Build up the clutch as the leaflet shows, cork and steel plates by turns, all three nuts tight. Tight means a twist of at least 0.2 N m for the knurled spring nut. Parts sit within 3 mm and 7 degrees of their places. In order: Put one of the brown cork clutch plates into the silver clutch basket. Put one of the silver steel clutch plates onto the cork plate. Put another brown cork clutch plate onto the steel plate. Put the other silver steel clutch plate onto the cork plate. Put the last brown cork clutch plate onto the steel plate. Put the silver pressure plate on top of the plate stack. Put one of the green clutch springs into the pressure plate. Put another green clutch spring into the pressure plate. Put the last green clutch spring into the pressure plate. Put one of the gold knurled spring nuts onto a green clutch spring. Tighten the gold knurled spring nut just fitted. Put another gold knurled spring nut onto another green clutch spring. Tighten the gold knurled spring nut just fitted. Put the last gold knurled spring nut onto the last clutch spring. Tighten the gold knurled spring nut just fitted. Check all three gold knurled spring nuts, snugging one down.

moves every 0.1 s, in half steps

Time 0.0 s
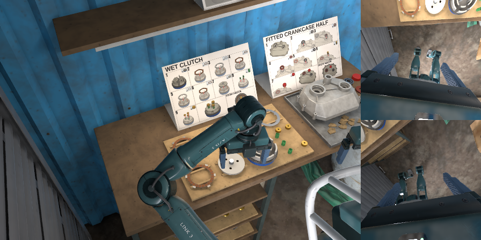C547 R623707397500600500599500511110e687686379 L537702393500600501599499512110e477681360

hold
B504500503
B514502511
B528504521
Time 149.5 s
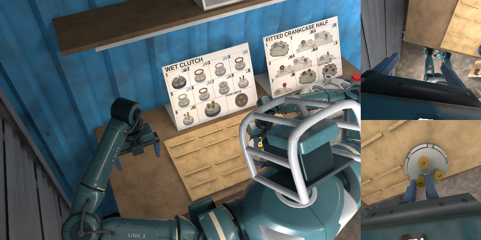C547 R565760454501600500599499512024e640703458 L459702397500600502592499540110e434682334

R501500502502608499500
R501500502502610499500e503496500
R501500502503610500500
R503500500503610500500
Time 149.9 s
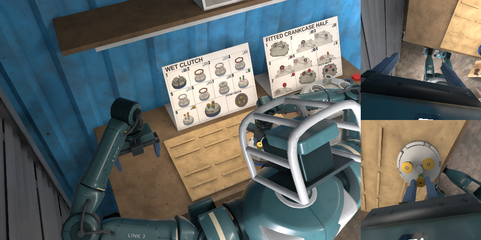C547 R565760454501600500583499444024e640703458 L459702397500600502592499540110e434682334

R503500500503610500500
R503498500503610500500e497494500
R503498500503610500500
R502498499501612502500
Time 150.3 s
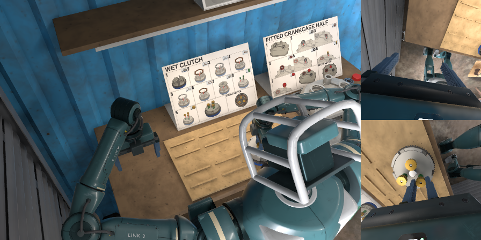C547 R565760454501600500505500400024e639703458 L459702397500600502592499540110e434682334

R502498499501610502500
R502498499502608499500e503494500
R502498499502610499500
R502498499502612499500
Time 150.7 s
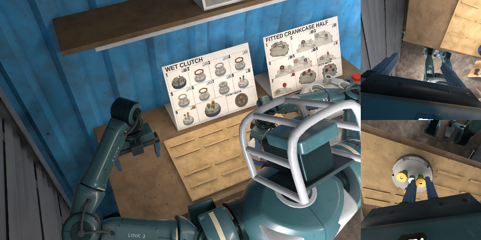C547 R565760454500600500431500428024e640703458 L459702397500600502592499540110e434682334

R502498499502610499500
R502498499502610499500e503494500
R502498499502610499500
R502498499502610499500
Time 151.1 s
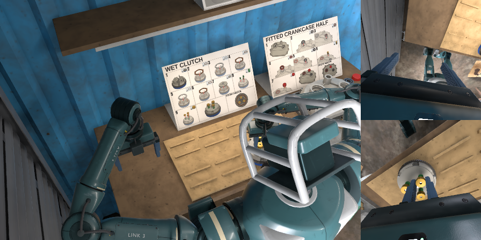C547 R565760454500600500400500502024e640703458 L459702397500600502592499540110e434682334

R502498499502610499500
R502498499502610499500e500492500
R502498499502612499500
R502498499502610499500
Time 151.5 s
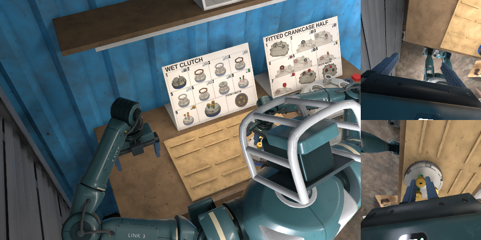C547 R565760454501600500434501575024e640702458 L459702397500600502592499540110e434682334

R502498499503602500500
R502498499503564500500
R500498500500524500500
hold
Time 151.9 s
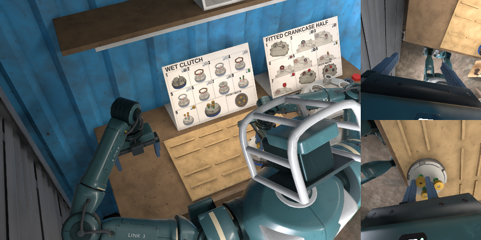C547 R565760454501600500467500594024e640703458 L459702397500600502592499540110e434682334

R500498500500500500500
hold
R502498499500492500515
R502498499500454500507
R500500500497412500500
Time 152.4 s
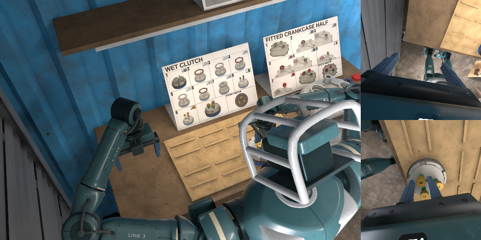C547 R566760454501600500453500588037e640703458 L459702397500600502592499540110e434682334

R500502500497394500500e500498500
R500500500500388500500
R500498500500388500500
R500500500500388500500
